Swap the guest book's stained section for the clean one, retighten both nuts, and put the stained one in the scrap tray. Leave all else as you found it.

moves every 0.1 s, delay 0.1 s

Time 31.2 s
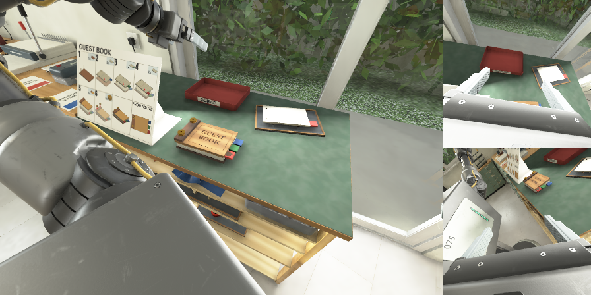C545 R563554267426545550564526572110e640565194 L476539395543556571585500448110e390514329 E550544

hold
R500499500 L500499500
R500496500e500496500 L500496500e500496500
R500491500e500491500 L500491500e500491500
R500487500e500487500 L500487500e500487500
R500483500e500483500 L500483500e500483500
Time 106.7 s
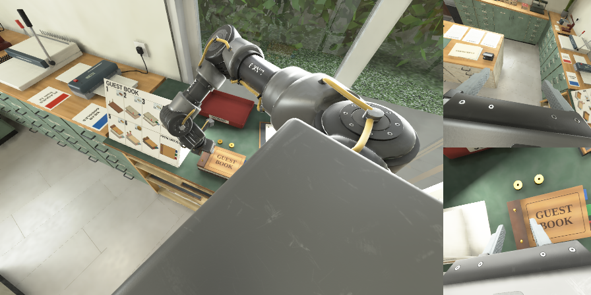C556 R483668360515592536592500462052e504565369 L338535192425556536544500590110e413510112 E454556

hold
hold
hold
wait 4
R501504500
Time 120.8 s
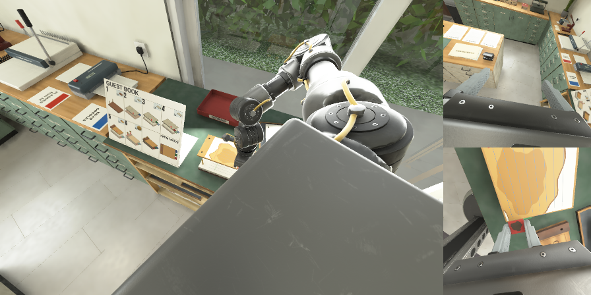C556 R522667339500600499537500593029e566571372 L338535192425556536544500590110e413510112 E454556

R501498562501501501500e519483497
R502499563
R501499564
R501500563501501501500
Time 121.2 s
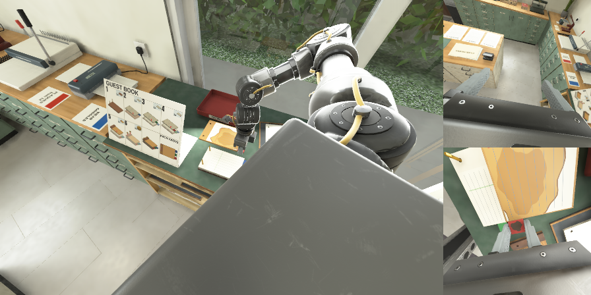C556 R522666361500600499538501593029e573564371 L338535192425556536544500590110e412510112 E454556

R502500563
R502499562
R502499562501501500500
R501499562
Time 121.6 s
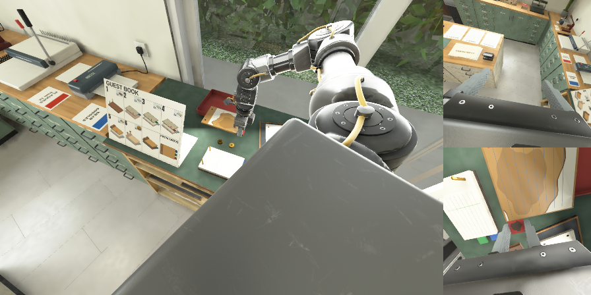C556 R523666385500600499538501592029e572563372 L338535192425556536544500590110e412510112 E454556

R501500563
R501500562
R501504557502501500500
R501509548
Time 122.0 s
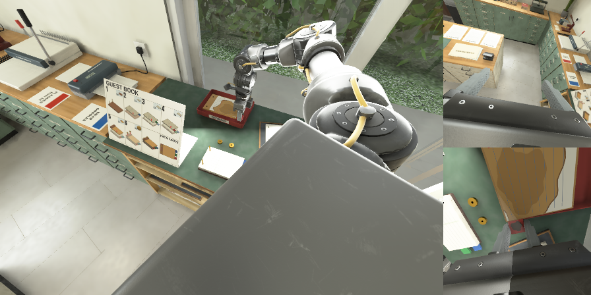C556 R523666409500600498539502592029e561565374 L338535192425556536544500590110e412510112 E454556

R501516535
R500520523
R500520511
R500516504
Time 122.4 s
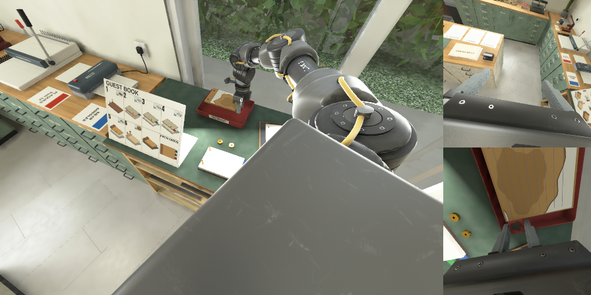C556 R524671424500600499540501592029e546571375 L338535192425556536544500590110e413510112 E454556

R501509500
R501504499
R500501500
hold
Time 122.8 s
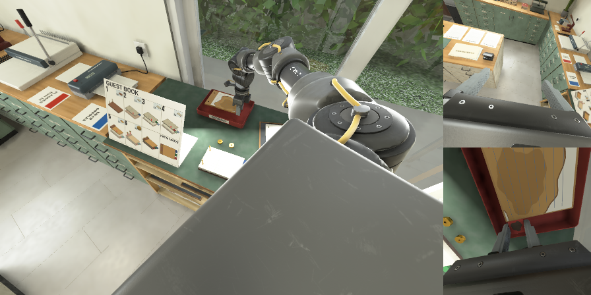C556 R524676425500600500540500592029e542574374 L338535192425556536544500590110e412510112 E454556

hold
hold
hold
hold
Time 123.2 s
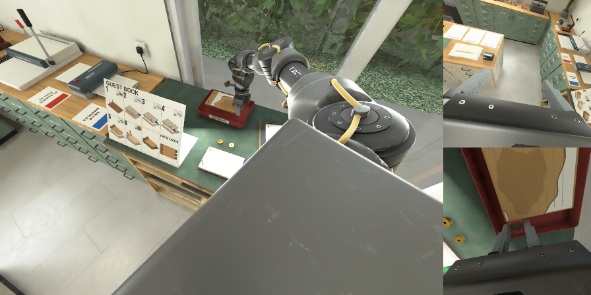C556 R524676425500600500540500592029e542575374 L338535192425556536544500590110e413510112 E454556

R500505500
R500511500
R500521499
R500526500
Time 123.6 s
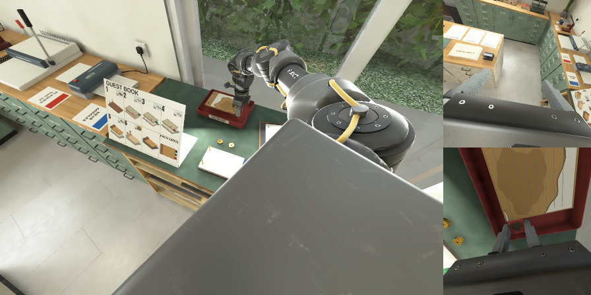C556 R523678425500600500540500592029e540576374 L338535192425556536544500590110e412510112 E454556

R500526500
R501521501e477525490
R500513501e485517492
R500506501500500500515e492508496
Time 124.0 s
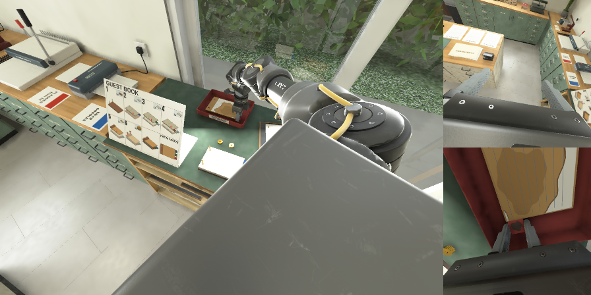C556 R524688425500600499540500592029e533586370 L338535192425556536544500590110e413510112 E454556

Re498501499
hold
hold
hold
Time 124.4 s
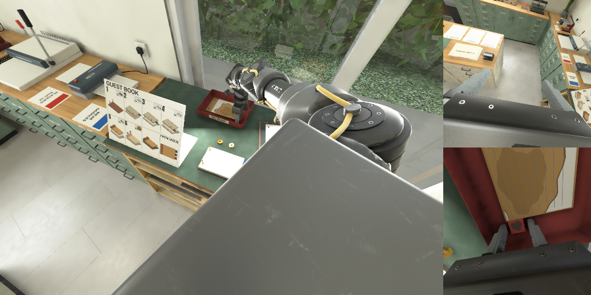C556 R524689425500600499540500592044e530588369 L338535192425556536544500590110e412510112 E454556

hold
hold
R500500499
hold
hold
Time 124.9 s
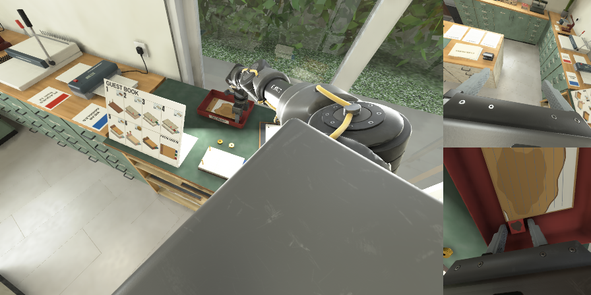C556 R524689425500600499540500592044e530588369 L338535192425556536544500590110e412510112 E454556

hold
R500496500
R501490500
R502481500
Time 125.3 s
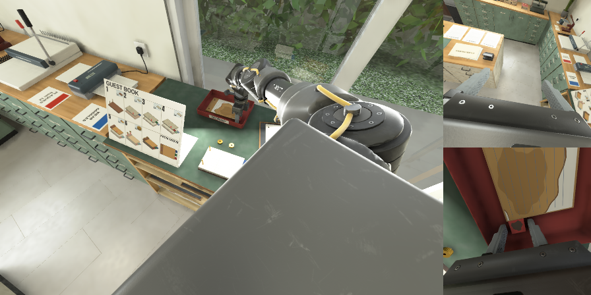C556 R524688425500600499540500592044e531587369 L338535192425556536544500590110e412510112 E454556

R504474499501500500500
R511471495503499499500
R521472490506498499500
R534478484509497498500
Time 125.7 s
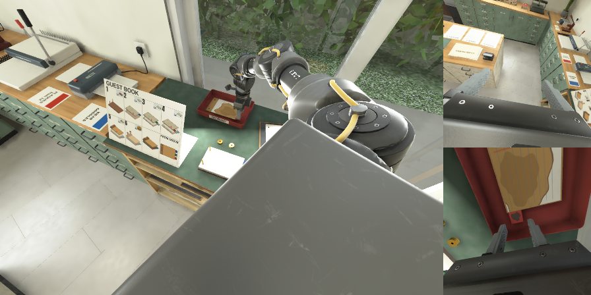C556 R527679424501600502539497592044e543577374 L338535192425556536544500590110e413510112 E454556

R543484479512496498500
R550490475514495497500
R553492472516495497500
R554493471515495496500
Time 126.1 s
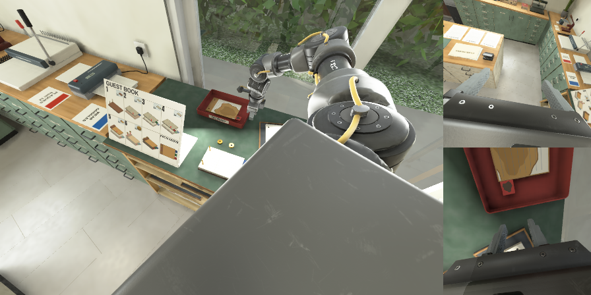C556 R543673416504598519534480592044e571566371 L338535192425556536544500590110e412510112 E454556

R554493471514496496500
R554495470509496497500
R554498469504496498500
R554501468496495500500
